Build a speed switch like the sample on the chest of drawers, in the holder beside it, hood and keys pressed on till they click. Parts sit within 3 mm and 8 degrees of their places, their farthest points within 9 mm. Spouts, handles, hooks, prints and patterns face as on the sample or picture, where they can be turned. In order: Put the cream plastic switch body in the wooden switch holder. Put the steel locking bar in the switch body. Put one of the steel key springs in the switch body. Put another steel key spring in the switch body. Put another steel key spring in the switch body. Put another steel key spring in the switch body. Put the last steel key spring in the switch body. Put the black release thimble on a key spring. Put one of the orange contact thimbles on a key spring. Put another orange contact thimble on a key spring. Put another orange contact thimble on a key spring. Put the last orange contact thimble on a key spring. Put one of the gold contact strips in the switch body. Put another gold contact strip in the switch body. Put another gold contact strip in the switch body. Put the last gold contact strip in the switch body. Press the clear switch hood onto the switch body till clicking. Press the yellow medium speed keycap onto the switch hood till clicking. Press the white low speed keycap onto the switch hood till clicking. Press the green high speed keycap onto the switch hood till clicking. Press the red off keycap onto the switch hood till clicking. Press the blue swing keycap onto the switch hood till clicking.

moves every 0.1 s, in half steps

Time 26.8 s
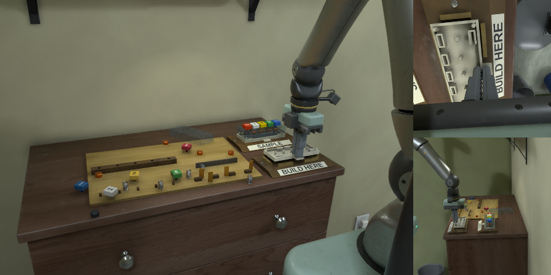C523 R561602463500600500537500407002e572478401

R500508500
R500508500
R500508500
R500510500
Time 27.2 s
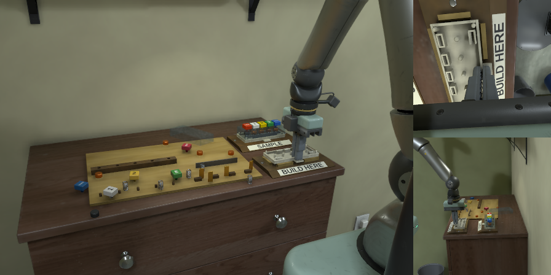C523 R561603463500600500537500407002e571478402

R502510500
R500510500
R500508500
R500500500
hold
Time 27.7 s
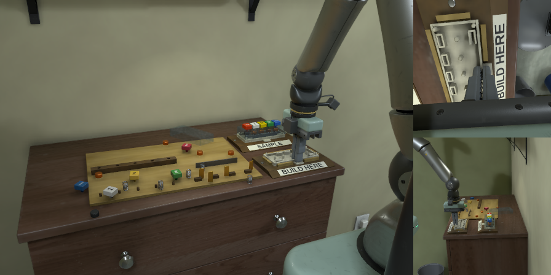C523 R561605463500600500537500407002e570479403

hold
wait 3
R500500500500500500510
R500500500500500500508
hold
